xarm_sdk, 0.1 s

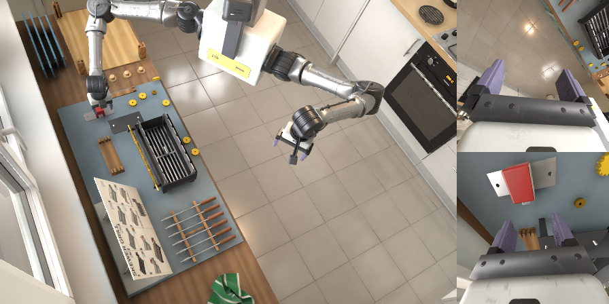R 432 -449 949, 0 0 -100, -82 58 0, 64. L 438 395 1392, 0 0 -100, 0 -100 0, 94. Base. Camera 1155 329 2454, -48 -9 -87, -45 88 16
right.set_servo_cartesian([431.6, -448.6, 949.1, 179.9, 0.1, -125.2])
right.set_gripper_position(581)
left.set_servo_cartesian([438.1, 394.7, 1391.7, 179.9, 0.0, 0.0])
left.set_gripper_position(850)
base.move(0.0, 0.0, 0.0)

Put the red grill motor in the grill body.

right.set_servo_cartesian([417.5, -484.7, 933.1, 180.0, 0.0, -125.3])
left.set_servo_cartesian([438.1, 394.6, 1391.9, 180.0, 0.0, 0.0])
base.move(-0.1, 0.0, 0.0)
